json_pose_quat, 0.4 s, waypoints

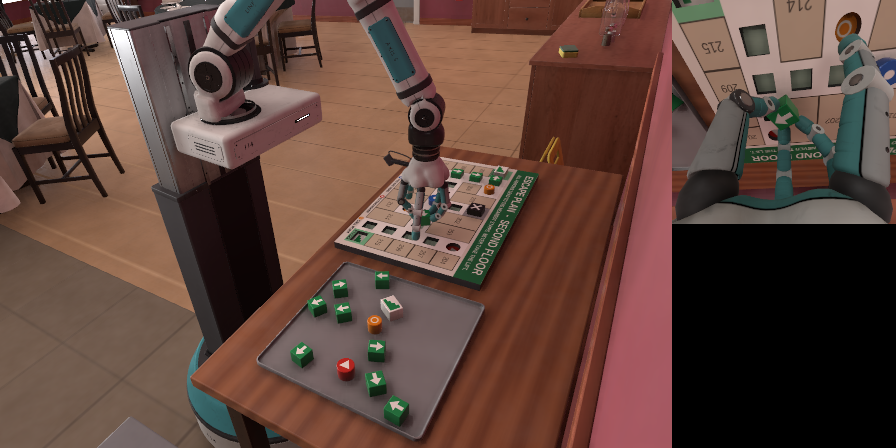R 496 166 74, 0 -1 -100, 81 58 0, 29, tips 0 -22 146, 89 -29 145, 13 19 146, -13 18 146, -89 -29 145. Base. Camera 956 -676 689, -55 63 -55, 78 61 -9
{"arm": {"position": [0.496, 0.166, 0.074], "rotation": [0.002, 0.456, 0.890, -0.003], "gripper": 0.029, "thumb": [0.000, -0.022, 0.146], "index": [0.089, -0.029, 0.145], "middle": [0.013, 0.019, 0.146], "ring": [-0.013, 0.018, 0.146], "little": [-0.089, -0.029, 0.145]}, "base": [0.000, 0.000, 0.000]}

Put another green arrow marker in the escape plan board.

{"arm": {"position": [0.468, 0.232, 0.071], "rotation": [-0.001, 0.632, 0.775, 0.001], "gripper": 0.015, "thumb": [0.000, -0.010, 0.140], "middle": [0.009, 0.009, 0.142], "ring": [-0.009, 0.007, 0.141]}}
